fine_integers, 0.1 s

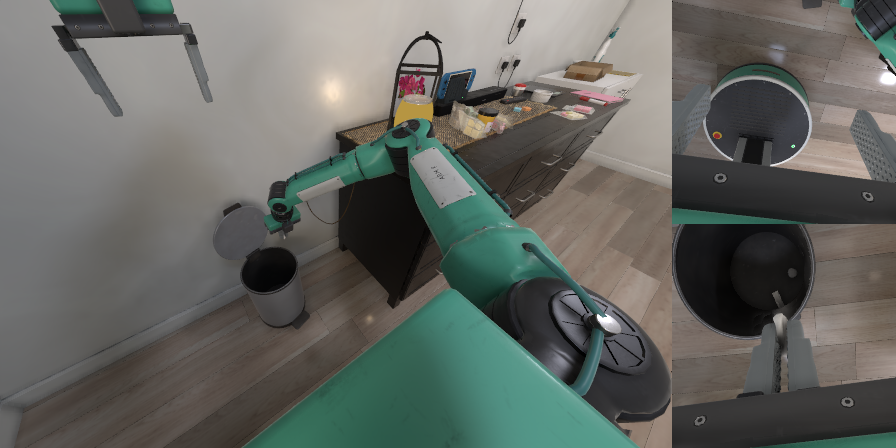R 698 -201 573, 25 2 -97, 5 -100 -1, 7. L 577 -38 1070, 0 0 -100, 0 -100 0, 110. Camera 124 -47 1168, 60 -40 -69, -55 -83 0
69816,-20061,57304,-30979,-798,-4026,654,57706,-3769,106984,-31398,-20,27,11000

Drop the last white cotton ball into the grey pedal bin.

71883,-16762,53134,-30844,-1058,-4378,606,57701,-3755,106976,-31411,-20,17,11000
